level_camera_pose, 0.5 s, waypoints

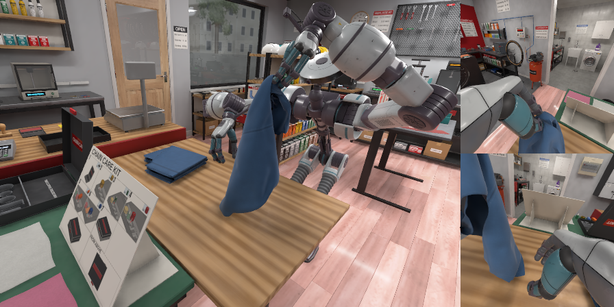R 8 411 923, 25 93 -27, -74 0 -67, 52, tips 22 22 153, 30 94 155, 6 94 155. L 147 65 718, -53 85 -8, -7 5 100, 0, tips 20 -41 153, 31 -60 154, 6 -58 153. Base. Camera 572, 2 39 92, 100 -5 0
R502603481525593473426500433052t500500500i500500500m500500500 L537516429447585492493505600000t500500500i500500500m500500500 B500500500

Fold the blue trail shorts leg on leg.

R505615467509599488421500439052 L541522423449586494497506600000t504472490i498520491m501507496
